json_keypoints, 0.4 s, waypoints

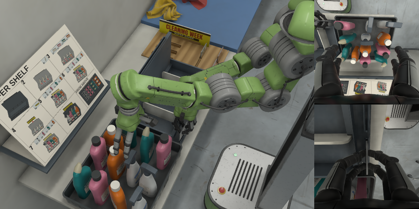R 381 220 58, -2 11 -99, -100 -2 1, 0, tips 18 -6 146, 18 8 146, -18 8 146, -18 -7 146. L 462 502 345, 0 0 -100, 0 100 0, 126, tips 18 74 147, 18 -74 147, -18 -74 147, -18 74 147. Base. Camera 125 1020 1311, 26 -55 -79, -90 -43 0
{"right": {"points": [382.5, 206.4, 177.7, 390.7, 220.0, 58.3, 370.7, 219.6, 58.6], "thumb": [18.4, -6.0, 145.8], "index": [18.4, 8.2, 145.8], "middle": [-18.4, 7.6, 145.7], "ring": [-18.4, -6.6, 145.5]}, "left": {"points": [461.9, 502.0, 465.1, 461.9, 574.9, 344.9, 461.8, 428.8, 345.2], "thumb": [18.4, 74.0, 146.6], "index": [18.4, -74.1, 146.5], "middle": [-18.4, -74.1, 146.5], "ring": [-18.4, 74.1, 146.5]}, "base": [0.0, 0.0, 0.000]}

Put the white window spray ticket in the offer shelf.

{"right": {"points": [382.8, 222.1, 162.0, 391.3, 222.8, 41.9, 371.3, 222.4, 42.2], "thumb": [18.4, 8.6, 137.6], "index": [18.4, -13.1, 134.5], "middle": [-18.4, -13.4, 134.7], "ring": [-18.4, 14.2, 134.8]}, "left": {"points": [462.0, 502.0, 465.1, 462.0, 574.9, 345.0, 461.9, 428.8, 345.2]}, "base": [-0.1, 0.0, 0.000]}
